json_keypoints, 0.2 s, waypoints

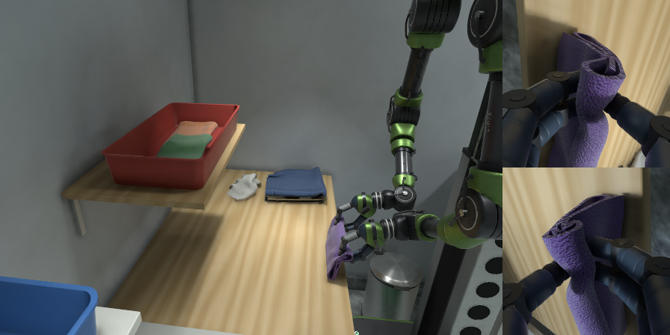R 288 -104 85, 63 -1 -78, -77 11 -63, 4, tips 0 -13 146, 12 9 146, -12 8 147. L 290 67 86, 64 0 -77, 77 2 64, 0, tips 0 13 145, 12 -4 146, -12 -3 146. Base. Camera 469 963 806, 13 -89 -43, -99 -14 0
{"right": {"points": [212.4, -103.2, 177.9, 297.6, -105.8, 92.5, 278.8, -103.0, 77.2], "thumb": [0.0, -12.9, 145.7], "index": [11.5, 9.4, 146.5], "middle": [-11.5, 7.7, 147.0]}, "left": {"points": [213.6, 67.0, 178.2, 297.7, 67.7, 92.0, 282.3, 67.2, 79.3], "thumb": [0.0, 12.7, 145.3], "index": [11.5, -3.9, 146.4], "middle": [-11.5, -3.3, 146.3]}, "base": [0.0, 0.0, 0.000]}

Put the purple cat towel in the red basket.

{"right": {"points": [244.2, -103.9, 230.5, 326.2, -106.2, 142.4, 310.6, -103.9, 130.1], "thumb": [0.0, 20.9, 124.6], "index": [11.5, -17.0, 132.7], "middle": [-11.5, -18.9, 131.7]}, "left": {"points": [245.7, 68.3, 229.7, 327.9, 68.7, 141.7, 312.2, 68.2, 129.3], "thumb": [0.0, -20.6, 124.3], "index": [11.5, 20.9, 131.3], "middle": [-11.5, 21.6, 130.9]}, "base": [-0.2, 0.0, 0.000]}
